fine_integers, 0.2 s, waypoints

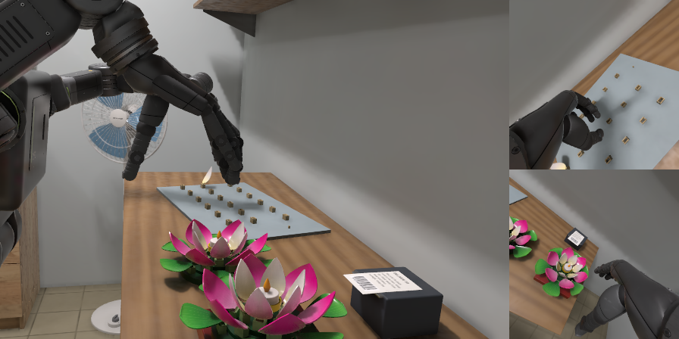R 329 -462 302, 0 0 -100, 100 0 0, 96, tips 15 -12 123, 21 106 124, 4 106 125, -13 107 122, -28 104 102. L 537 332 167, -12 1 -99, -99 5 12, 20, tips 15 -29 124, 23 -64 126, 6 -64 125, -10 -40 66, -21 -39 59. Base. Camera 270 -1015 425, 26 94 -21, 97 -25 6
32875,-46157,30223,-22197,-22201,28,9600,1497,-1206,12306,2111,10566,12424,395,10633,12532,-1254,10669,12162,-2815,10436,10223,53653,33213,16682,21027,-22170,-1358,2003,1499,-2926,12422,2337,-6424,12561,595,-6434,12523,-1000,-4032,6628,-2145,-3935,5930,0,0,0

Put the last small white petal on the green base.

32889,-46170,30246,-22194,-22198,42,9600,1492,-1200,12307,2112,10562,12425,393,10631,12533,-1256,10666,12164,-2816,10434,10224,54053,40270,16533,21817,-21263,-1409,1981,1528,-2995,12425,2360,-6391,12557,592,-6438,12520,-1009,-4095,6583,-2121,-3945,5928,2,-3,-2
